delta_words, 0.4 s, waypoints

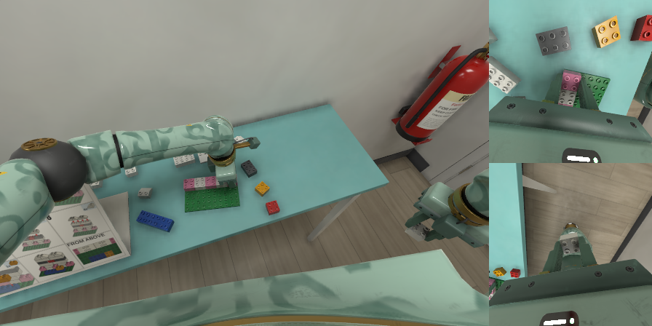R 385 491 144, -1 100 0, 70 1 -72, 30. L -39 594 326, 11 99 2, 12 0 -99, 30. Base. Head -9 57. Camera 622, 0 84 54, 100 0 0

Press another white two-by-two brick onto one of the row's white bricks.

R right 0 close 10 L right 0 open 18 B500500500
